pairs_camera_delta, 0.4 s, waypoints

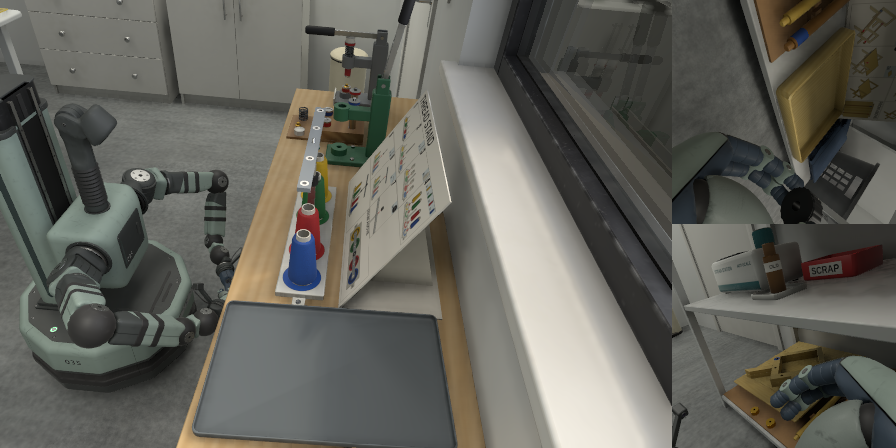R -314 194 1418, -36 -17 92, 93 -19 32, 41, tips 12 12 105, 20 66 105, 5 66 105, -9 34 56. L -333 230 1602, 31 16 -94, -27 -93 -25, 21, tips 12 -22 104, 20 -56 105, 5 -56 105, -8 -37 46. Base. Camera 1430, 7 -78 -62

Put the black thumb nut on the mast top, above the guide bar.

R: position x=-7 y=-13 z=+58 rotation rx=+0.1 ry=+0.0 rz=+0.0 grip=-1 thumb thumb_x=+0 thumb_y=+0 thumb_z=+0 index index_x=+0 index_y=-1 index_z=+0 middle middle_x=+0 middle_y=+0 middle_z=+0 ring ring_x=+0 ring_y=+0 ring_z=+0 | L: position x=-17 y=-61 z=-26 rotation rx=-16.1 ry=-15.9 rz=+13.4 grip=-16 thumb thumb_x=+1 thumb_y=-13 thumb_z=-3 index index_x=-1 index_y=+7 index_z=-2 middle middle_x=+0 middle_y=+7 middle_z=-2 ring ring_x=+0 ring_y=+0 ring_z=+0 | base forward=+0 left=+0 turn_left=+0.0
